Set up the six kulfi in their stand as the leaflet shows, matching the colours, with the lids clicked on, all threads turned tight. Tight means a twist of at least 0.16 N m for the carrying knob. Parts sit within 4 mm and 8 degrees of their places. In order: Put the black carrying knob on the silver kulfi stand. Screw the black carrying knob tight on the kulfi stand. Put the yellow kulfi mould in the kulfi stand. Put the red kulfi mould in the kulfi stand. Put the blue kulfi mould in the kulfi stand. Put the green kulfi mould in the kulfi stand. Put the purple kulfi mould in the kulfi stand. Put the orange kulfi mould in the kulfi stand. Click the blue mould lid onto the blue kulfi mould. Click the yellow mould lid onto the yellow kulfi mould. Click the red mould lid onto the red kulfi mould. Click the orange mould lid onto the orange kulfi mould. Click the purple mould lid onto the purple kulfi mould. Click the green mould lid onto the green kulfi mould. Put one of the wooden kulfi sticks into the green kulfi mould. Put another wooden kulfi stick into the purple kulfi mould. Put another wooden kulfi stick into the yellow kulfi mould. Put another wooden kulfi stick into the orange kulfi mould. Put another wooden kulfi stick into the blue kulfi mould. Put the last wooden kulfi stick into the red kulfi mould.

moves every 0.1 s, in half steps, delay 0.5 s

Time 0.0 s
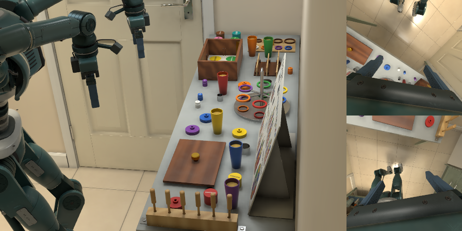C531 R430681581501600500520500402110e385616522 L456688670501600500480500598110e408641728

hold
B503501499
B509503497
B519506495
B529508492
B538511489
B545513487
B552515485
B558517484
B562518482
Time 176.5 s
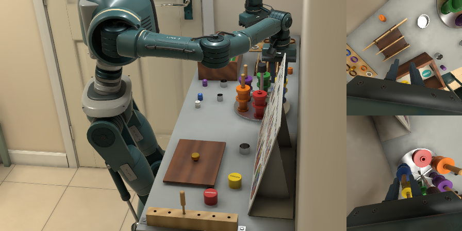C531 R572721658500600496403501524027e517667610 L562721741500600500416500445029e507662793

R431466427501500503500
R418488416
R412504411
R413510409502500501500
R416514406
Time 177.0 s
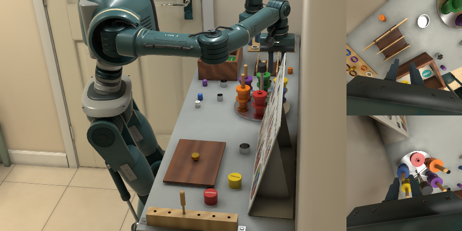C531 R569709655500600496403501524027e516662607 L562721742500600500416500445029e507662793

R420514404
R424514401
R427514398
R433512394501500503500
R439512393502500501500
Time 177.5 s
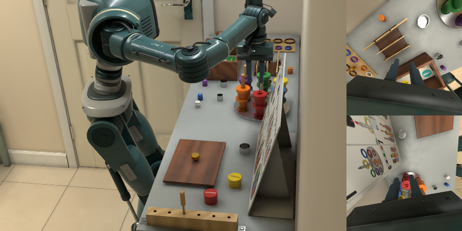C531 R546707630500600498403501524027e495662576 L562721741500600500416500445029e507662793

R442514390
R445514389
R447512390
R448510388
R449512389
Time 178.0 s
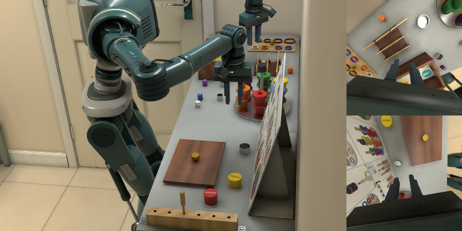C531 R528710606500600498403500524027e472663562 L562721741500600500416500445029e507662793

R448512386500500500500e421494502
R448512386e430498506
R448512388e440498509
R448512388e454496509
R449512389e463496509
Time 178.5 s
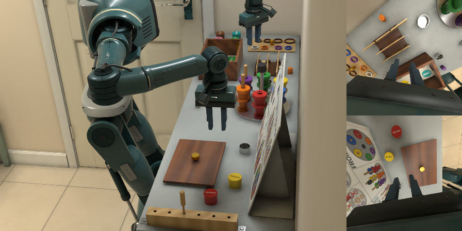C531 R514713576500600499403500523027e443661556 L562721741500600500416500445029e507662793

R450512387e475498506
R450512392
R459508411
R469506436
R485504466
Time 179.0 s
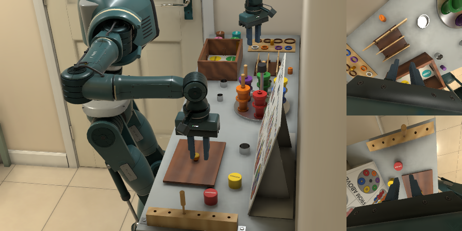C531 R499717546500600500403500523027e426660558 L562721741500600500416500445029e507662793

hold
hold
hold
R499512502
R496528503
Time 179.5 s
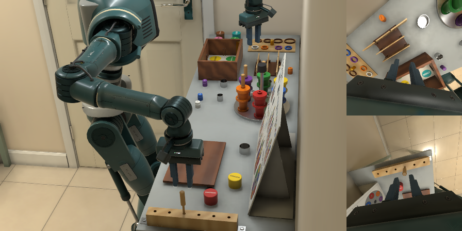C531 R488719523500600500403500523027e422659559 L562721741500600500416500445029e507662793

R496538503
R499538502
R500530500
R500522500
hold
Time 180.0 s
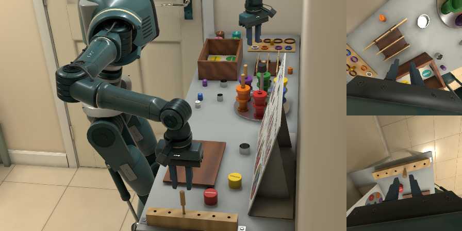C531 R488721523500600500403500523027e422659559 L562721741500600500416500445029e507662793

R500504500
hold
R500500500500500500473
R500500500
hold
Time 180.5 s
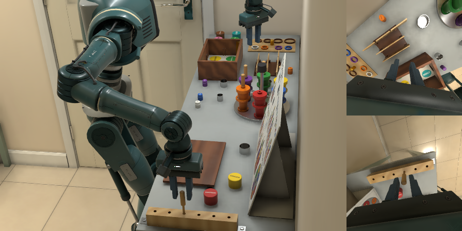C531 R488729523500600500403500523027e423659559 L562721741500600500416500445029e507662793

hold
hold
hold
hold
hold
R500466500e493508501
